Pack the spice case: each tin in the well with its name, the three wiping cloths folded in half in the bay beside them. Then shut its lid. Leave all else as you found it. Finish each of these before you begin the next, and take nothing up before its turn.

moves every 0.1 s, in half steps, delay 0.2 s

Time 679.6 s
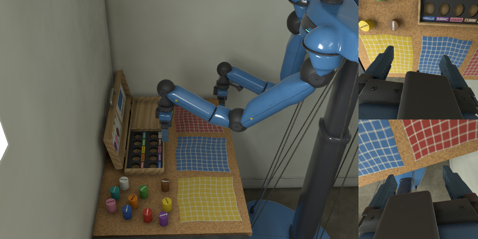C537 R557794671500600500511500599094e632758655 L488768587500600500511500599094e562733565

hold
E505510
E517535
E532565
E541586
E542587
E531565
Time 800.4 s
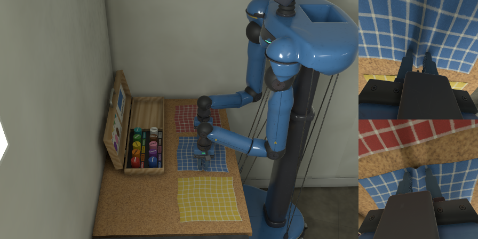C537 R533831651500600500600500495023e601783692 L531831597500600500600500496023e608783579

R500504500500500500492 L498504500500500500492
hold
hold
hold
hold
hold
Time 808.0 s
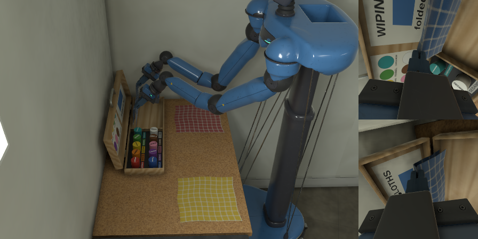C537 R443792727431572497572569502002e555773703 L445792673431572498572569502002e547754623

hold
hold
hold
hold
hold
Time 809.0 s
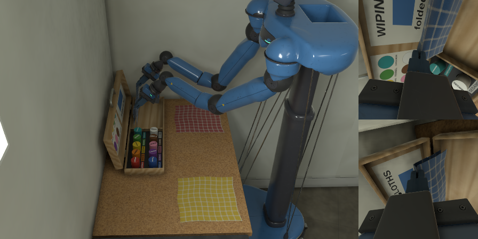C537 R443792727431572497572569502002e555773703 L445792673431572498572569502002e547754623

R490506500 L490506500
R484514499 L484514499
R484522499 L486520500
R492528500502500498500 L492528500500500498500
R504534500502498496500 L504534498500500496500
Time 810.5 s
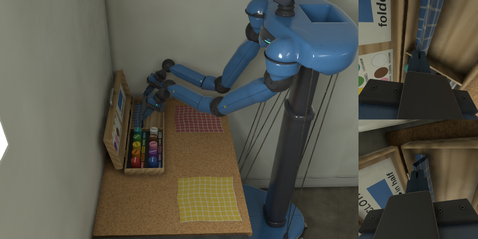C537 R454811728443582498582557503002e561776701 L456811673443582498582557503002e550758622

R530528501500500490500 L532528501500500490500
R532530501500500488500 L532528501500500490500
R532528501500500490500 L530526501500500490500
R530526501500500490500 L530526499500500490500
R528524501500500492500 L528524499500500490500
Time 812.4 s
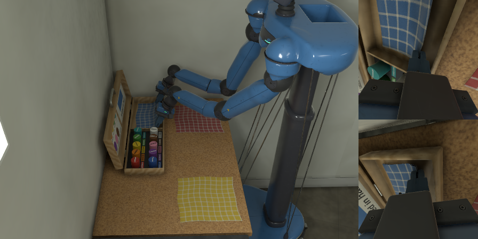C537 R469824728456590498590544503002e568779699 L471825674456590499590544503002e555762621

R496498500 L496498500
hold
hold
hold
R502496500 L500496500
R504484500 L504486500
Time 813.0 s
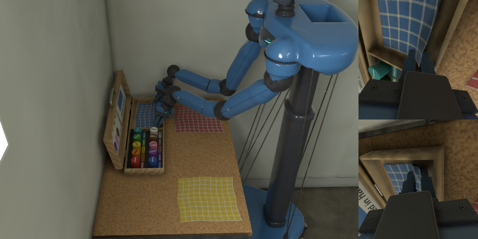C537 R468824728456590498590544503015e568779700 L470824674456590498590544503015e554761621

R508474500 L508474500
R514462500500500496500 L514462500500500498500
R518454501500500494515 L518454499500500494515
R520452501500500492500 L520454501500500492500
R522456501500500490529 L522456501500500490529
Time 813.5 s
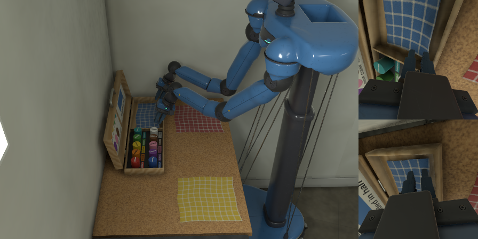C537 R471816728458591498591542503015e568779700 L473816674458591499591542503015e556763620

R518462501500500490500 L520460501500500490500
R514470500500500490500 L516470501500500490500
R508484500 L508484500
R504496500
L500500500
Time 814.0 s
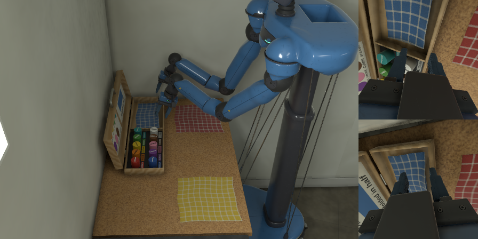C537 R475807728465594499594535503044e566778701 L477807674465594499594535503044e556763620

hold
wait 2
R520500499500500496500 L522500499500500494500
R544500497500500490500 L546502495500500490500
R572504494501500484500 L572504494500500486500
R592506493501500482500 L592508493501500482500
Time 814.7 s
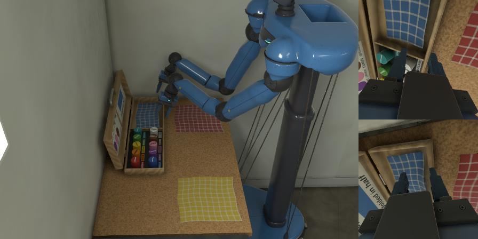C537 R480808728469595499595531503044e568779700 L482808673469595499595531503044e558764620

R602512493501500480500 L600512493501500480500
R602516495501500480500 L602516497501500480500
R600522495501500480500 L600522497499500480500
R598528497501500480500 L596528497499498480500
R596536497501500482500 L592536499501500482500
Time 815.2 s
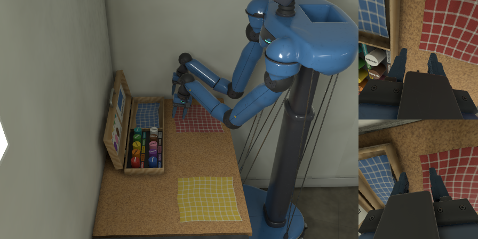C537 R507811727486599500599514504044e582783695 L509812672486599500599514503044e569772614

R590540497501500484500 L586540501501500484500
R572534496500500486500 L570534500500500486500
R550524500500500490500 L548524500500500490500
R524514501 L524514499
hold
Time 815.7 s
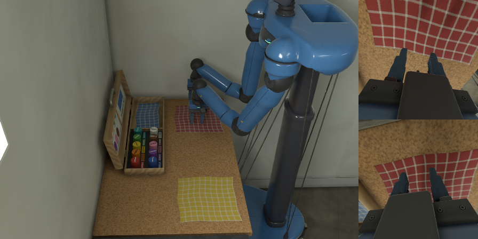C537 R527820726499600500600501504044e595784688 L528820672499600500600501504044e577776610

hold
hold
R502506500 L500506500
R502512500500502500500 L500512500500502500500
R502522500500504500500 L498522500500504500500
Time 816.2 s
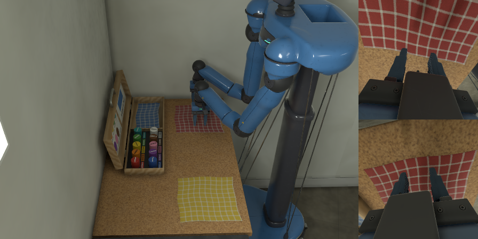C537 R529821726500600500600500504044e596784688 L530821672500600500600500504044e577777609

R500528500500504500500 L498528500500504500500
R500530502 L498530500
R502530500 L498528500
R502524500 L500524498
R500516500 L502516498
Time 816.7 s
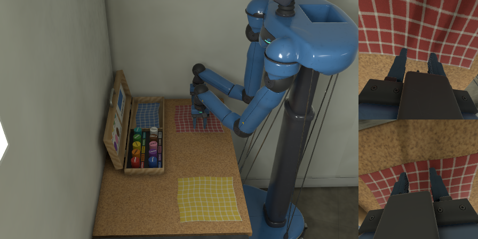C537 R529829726500600500600500501044e597784687 L529829672500600500600500501044e578777609

L500508500
hold
R500504500
R500504500500502500492 L500504500500500500492
hold
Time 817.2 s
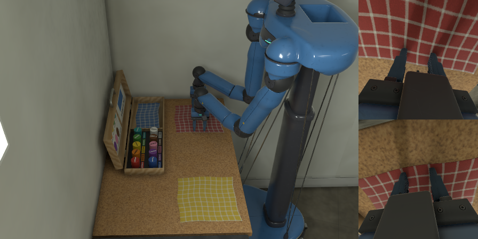C537 R529831726500600500600500501044e598784687 L530831672500600500600500501044e578777609

hold
hold
hold
hold
R500504500498500500493 L500504500500500500493
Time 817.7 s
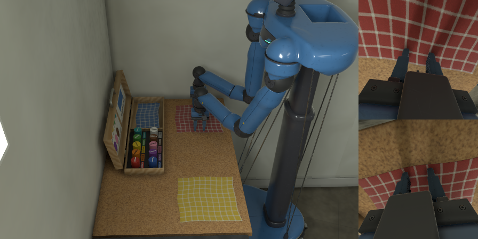C537 R529831726500600500600500500037e598784687 L530831672500600500600500501037e578777609

hold
hold
R498504500500500500492 L500504500500500500492
hold
hold
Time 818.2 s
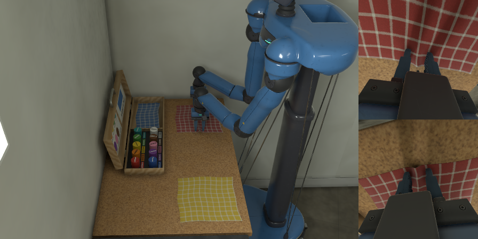C537 R529831726500600500600500500024e598784687 L530831672500600500600500501023e578777609

hold
R500504500500500500493 L500504500500500500493
hold
hold
R498504500498500500497 L500504500500500500497
hold
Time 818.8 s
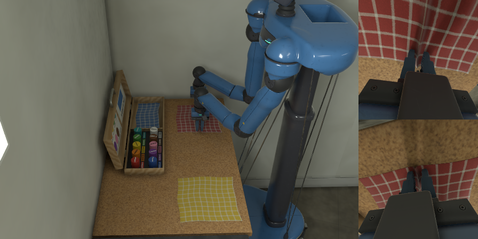C537 R529831726500600500600500500016e598784687 L530831672500600500600500501016e578777609

hold
R500504500500500500493 L498504500500500500493
R500504500500500500493 L498504500500500500493
R500504500500500498495 L500504500500500500495
hold
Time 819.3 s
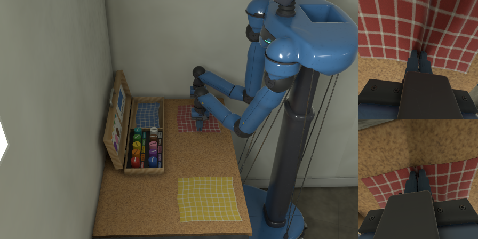C537 R529831726500600500600500500004e598784687 L530831672500600500600500501003e578777609

hold
hold
hold
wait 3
R498496500 L500496498
R498486500 L498486498
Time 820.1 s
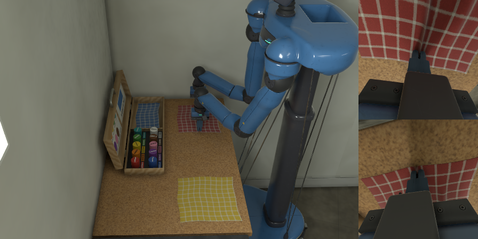C537 R529831726500600500600500500002e598784687 L530831672500600500600500501002e578777609

R498474500500500502500 L498474500
R496464500500500504500 L496464500500500502500
R492454500500500506500 L492456500500500506500
R488448500500500508500 L486448500500500510500
R478442499500500514500 L478440499500500514500
